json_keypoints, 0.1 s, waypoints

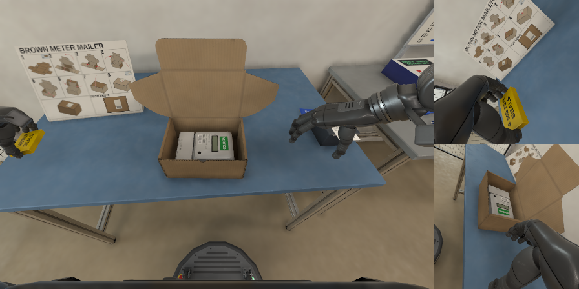R 338 -241 1072, 0 0 -100, 51 86 0, 88, tips 15 -5 124, 21 98 125, 4 98 125, -13 99 122, -28 99 105. L 362 510 1060, -2 30 -95, -97 -25 -6, 72, tips 15 -7 125, 21 -97 126, 4 -92 125, -13 -91 121, -28 -92 108. Base. Head 0 50. Camera 79 1 1400, 62 0 -78, 0 -100 0
{"right": {"points": [337.7, -241.1, 1192.3, 310.5, -287.3, 1072.1, 365.5, -194.1, 1072.5], "thumb": [15.1, -4.9, 124.1], "index": [20.8, 98.5, 125.3], "middle": [3.9, 98.3, 125.2], "ring": [-12.7, 99.3, 121.7], "little": [-28.0, 98.8, 105.3]}, "left": {"points": [364.3, 474.2, 1174.3, 317.1, 498.1, 1057.2, 406.0, 521.5, 1062.3], "thumb": [15.1, -7.4, 124.6], "index": [21.1, -97.2, 126.4], "middle": [4.3, -91.7, 125.3], "ring": [-12.5, -90.7, 121.4], "little": [-28.0, -92.2, 108.2]}, "base": [0.0, 0.0, 0.000], "head": [0.001, 0.871]}

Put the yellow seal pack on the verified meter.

{"right": {"points": [337.2, -240.1, 1192.4, 310.3, -286.8, 1072.3, 365.7, -193.8, 1072.5], "thumb": [14.9, -5.1, 124.1], "index": [21.1, 98.2, 125.3], "middle": [3.9, 98.4, 125.6], "ring": [-12.7, 99.1, 121.7]}, "left": {"points": [379.0, 365.7, 1164.0, 338.9, 391.4, 1047.2, 413.8, 411.2, 1051.6], "thumb": [15.1, -22.1, 123.6], "index": [21.0, -89.7, 127.6], "middle": [4.0, -84.7, 124.3], "ring": [-12.5, -90.6, 121.4], "little": [-27.9, -92.2, 108.4]}, "base": [0.1, -0.3, 0.001], "head": [0.010, 0.865]}
